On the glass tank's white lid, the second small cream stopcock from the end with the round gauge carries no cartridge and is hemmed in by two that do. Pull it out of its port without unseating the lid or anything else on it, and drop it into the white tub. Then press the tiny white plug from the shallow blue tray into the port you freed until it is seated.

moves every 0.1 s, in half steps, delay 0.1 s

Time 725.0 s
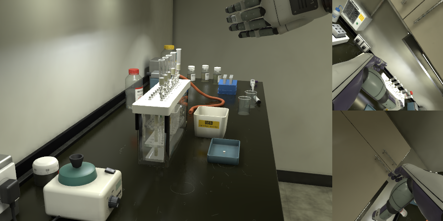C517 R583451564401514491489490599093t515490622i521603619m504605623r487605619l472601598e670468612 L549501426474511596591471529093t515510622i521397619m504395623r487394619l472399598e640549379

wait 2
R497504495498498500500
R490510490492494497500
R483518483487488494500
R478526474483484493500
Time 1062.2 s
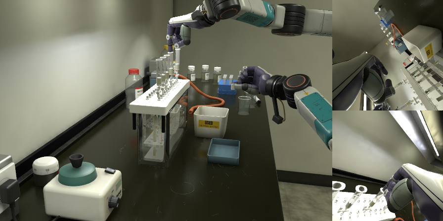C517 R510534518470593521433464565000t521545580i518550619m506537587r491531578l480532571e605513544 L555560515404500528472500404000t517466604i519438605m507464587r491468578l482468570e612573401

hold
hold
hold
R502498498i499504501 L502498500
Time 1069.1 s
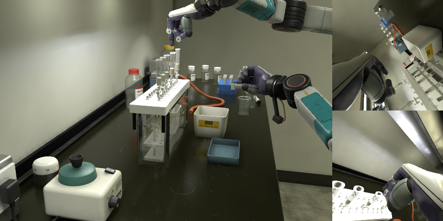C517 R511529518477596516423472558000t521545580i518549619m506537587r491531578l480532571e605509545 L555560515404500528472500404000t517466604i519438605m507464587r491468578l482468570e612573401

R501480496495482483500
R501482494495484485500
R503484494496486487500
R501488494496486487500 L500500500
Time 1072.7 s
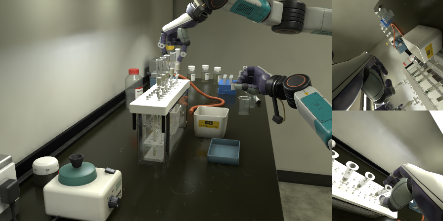C517 R510540517496600508409493540027t516525621i523568623m506568622r491531578l481532570e605511545 L555560515404500528472500404000t517466604i519438605m507464587r491468578l482468570e612573401

Rt501511498i500496499m500496499r500499498l501500499
Rt500501500i500501500m500501500r499500500l501500500
hold
Rt499495501l500500501
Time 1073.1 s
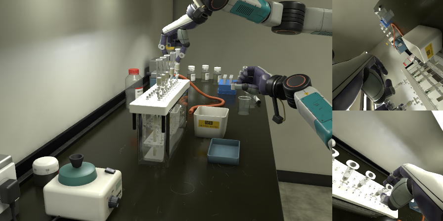C517 R510540517496600508409493540024t516529621i523568622m506567622r491531578l482532570e605511546 L555560515404500528472500404000t517466604i519438605m507464587r491468578l482468570e612573401

hold
hold
hold
hold
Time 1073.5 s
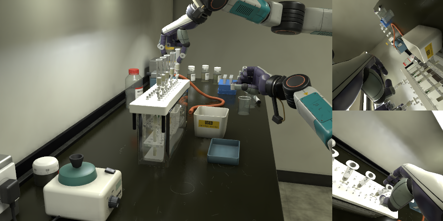C517 R510540517496600508409493540030t515525622i524570623m506570622r491531578l481532571e605511546 L555560515404500528472500404000t517466604i519438605m507464587r491468578l482468570e612573401

R503498496
R500500500
hold
hold
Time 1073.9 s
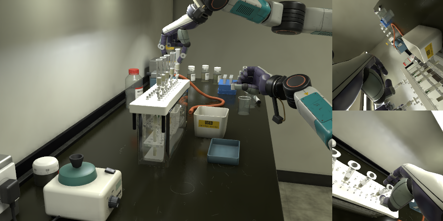C517 R510540517496600508409493541030t515525622i524570623m506570622r491531578l481532571e605511545 L555560515404500528472500404000t517466604i519438605m507464587r491468578l482468570e612573401

hold
Rt500501500i500499500m500499500
Rt500505500i500496500m500496500
hold
Rt500504500i500496500m500496500
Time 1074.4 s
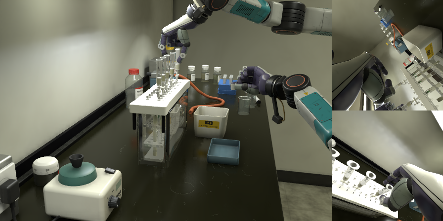C517 R510540517496600508409493541027t515527622i524569623m506568622r491531578l481532571e605511545 L555560515404500528472500404000t517466604i519438605m507464587r491468578l482468570e612573401

Rt500504500i500496500m500496500
Ri500496500m500496500
Rt500503500i500496499m500496500
Rt500504500i500496499m500496500
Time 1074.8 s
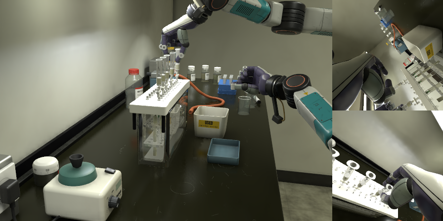C517 R510540517496600508409493541016t515532622i524563623m506563622r491531578l481532571e605511545 L555560515404500528472500404000t517466604i519438605m507464587r491468578l482468570e612573401

Rm500496500
Rt500504500i500499500m500496500
Rt500499500m500496500
Rm500501500
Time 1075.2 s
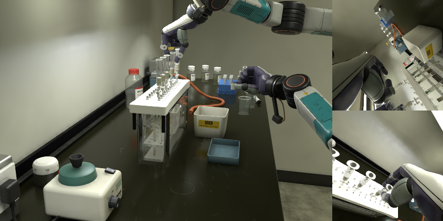C517 R511540517496600508409493541009t515535622i524560622m506558623r491531578l481532571e605511545 L555560515404500528472500404000t517466604i519438605m507464587r491468578l482468570e612573401

Rm500501500
hold
L503498496
Rt500501500i500503501
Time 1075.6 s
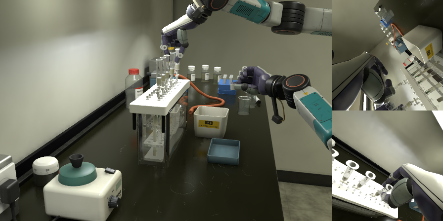C517 R511540517496600508409493541011t515533622i524560622m506559623r491531578l481532571e605511546 L555560515404500528472500404000t517466604i519438605m507464587r491468578l482468570e612573401

Rt500506499i500501500m500497499r500500498l501500499
Rt501510497i499498500m500495498r501499496l502499497
Rt501507497l502499496
Rt500503499i500499500m499497499r500499496l502499496
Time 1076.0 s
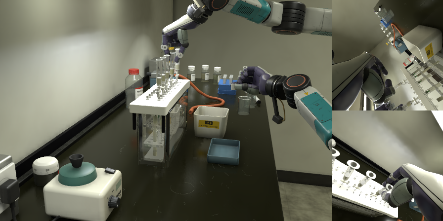C517 R511540517496600508409493541008t515536622i523561623m507558623r491531577l482532569e605511545 L555560515404500528472500404000t517466604i519438605m507464587r491468578l482468570e612573401

Rr500499496l501500497
Rt500504499r500499496l501500497
R500498500t501504499m500497499r500499496 L502498500
Rt501505499i500499500m500496499r500499496l501500498
hold
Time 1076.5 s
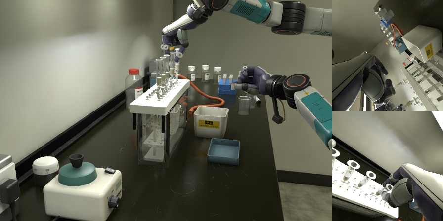C517 R511540517496600508409493540008t515536621i523561623m506558623r492530572l483531563e605511545 L555560515404500528472500404000t517466604i519438605m507464587r491468578l482468570e612573401

Rt501506499r500500497 L500500500
Rt501506498i500498499m500495498
Rt501507498r500500497l501501500
hold
hold
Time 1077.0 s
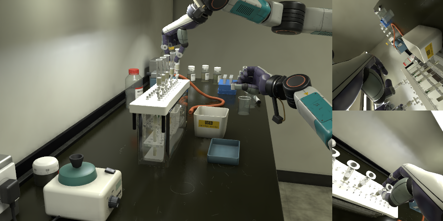C517 R510540517496600508409493540007t515536622i524560622m506557623r492529569l483531561e605511545 L555560515404500528472500404000t517466604i519438605m507464587r491468578l482468570e612573401

hold
R502500500498500500500t501508497i499498500m500494497r499500497l500500499
R500500502494500499500i499497500m500493497 L500500500
R499498504492500499500r500500496l501500498
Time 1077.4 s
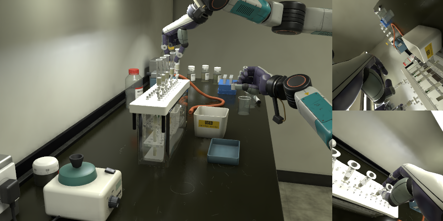C517 R511540517496600507409494540007t515537622i524560622m506558623r492529568l483531561e605511546 L555560515404500528472500404000t517466604i519438605m507464587r491468578l482468570e612573401

R499500506494500499500t501506498i500499500m500495498r500500497l501500500 L502498500
R499500506494502499500r500500498
R501498506494502499500r499500500l501500502
hold
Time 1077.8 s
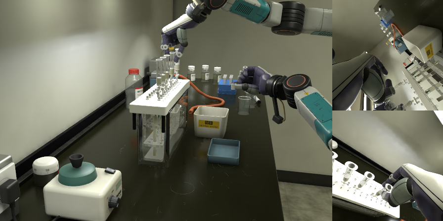C517 R510540517497600502409497541007t515536622i524560622m507557623r492529566l483531559e605512547 L555560515404500528472500404000t517466604i519438605m507464587r491468578l482468570e612573401

R500496500 L500500498
R500494498t500507498i499498500m500498500
R500492498
hold
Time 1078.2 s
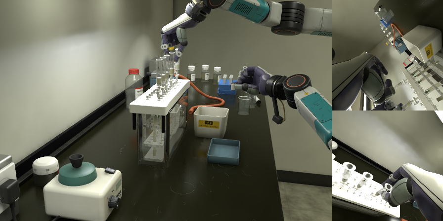C517 R510540518498600501409498541006t516536622i524560622m507555622r492529567l483531560e605512547 L555560515404500528472500404000t517466604i519438605m507464587r491468578l482468570e612573401

Rt501508497i500496499m499498499r500500498
Rt501509497r500500497l501500500
Ri499495499m500498499l501500499
Rt501509497i499494499m500498499r500500497l501500498
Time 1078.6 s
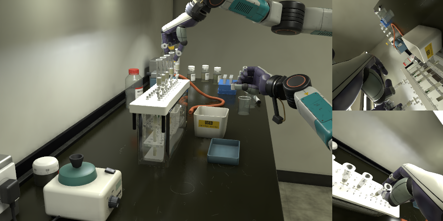C517 R510539518498600501409498541005t515537622i524561623m506554622r492529567l483531559e605511547 L555560515404500528472500404000t517466604i519438605m507464587r491468578l482468570e612573401

R502498500498498502500r500500497
hold
R504498503496500501500 L502498500
Rt501506498i499495499m500501500l501500501
